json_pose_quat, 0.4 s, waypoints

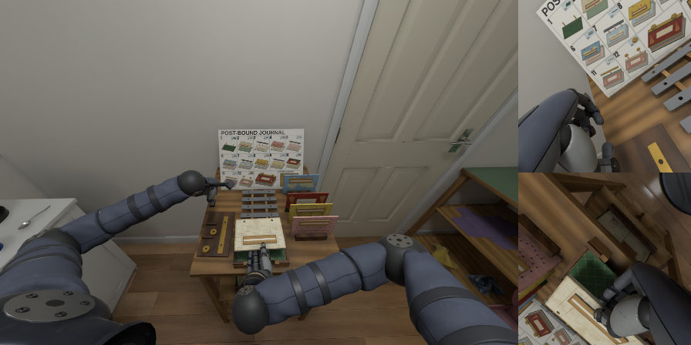R 395 101 103, 93 34 -13, -6 -21 -98, 0, tips 15 39 123, 21 53 126, 3 51 124, -13 48 121, -28 49 109. L 522 345 116, 5 1 -100, -94 -34 -5, 15, tips 17 -25 106, 17 -68 108, 6 -43 74, -10 -40 66, -21 -39 59. Base. Camera 132 27 632, 74 25 -63, 32 -95 0
{"right": {"position": [0.395, 0.101, 0.103], "rotation": [0.503, -0.651, 0.374, -0.428], "gripper": 0.000, "thumb": [0.015, 0.039, 0.123], "index": [0.021, 0.053, 0.126], "middle": [0.003, 0.051, 0.124], "ring": [-0.013, 0.048, 0.121], "little": [-0.028, 0.049, 0.109]}, "left": {"position": [0.522, 0.345, 0.116], "rotation": [0.019, -0.819, 0.573, -0.015], "gripper": 0.015, "thumb": [0.017, -0.025, 0.106], "index": [0.017, -0.068, 0.108], "middle": [0.006, -0.043, 0.074], "ring": [-0.010, -0.040, 0.066], "little": [-0.021, -0.039, 0.059]}, "base": [0.000, 0.000, 0.000]}

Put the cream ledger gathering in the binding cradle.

{"right": {"position": [0.396, 0.100, 0.102], "rotation": [0.498, -0.651, 0.378, -0.431], "thumb": [0.017, 0.074, 0.104], "index": [0.019, 0.025, 0.111], "middle": [0.005, 0.042, 0.119], "ring": [-0.011, 0.044, 0.119]}, "left": {"position": [0.521, 0.345, 0.116], "gripper": 0.016, "thumb": [0.018, -0.025, 0.106], "middle": [0.006, -0.043, 0.075], "ring": [-0.010, -0.040, 0.065]}}
